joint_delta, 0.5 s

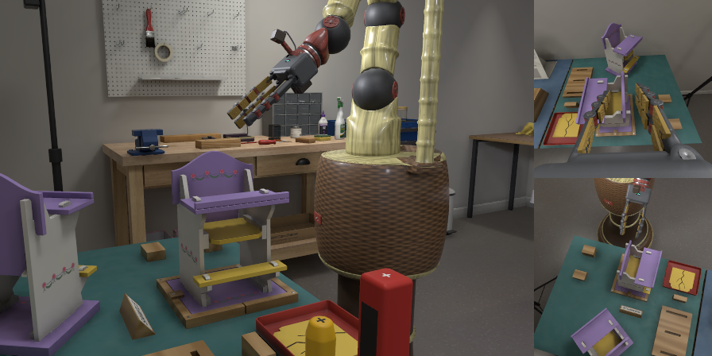R joints -48 -17 35 122 77 -26 126, 468 311 365, 75 20 -63, 26 -97 0, 52. Torso joints 265. Camera 639 1286 419, -21 -96 -19, -98 22 0

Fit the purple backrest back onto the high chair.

R472486393568638489371557
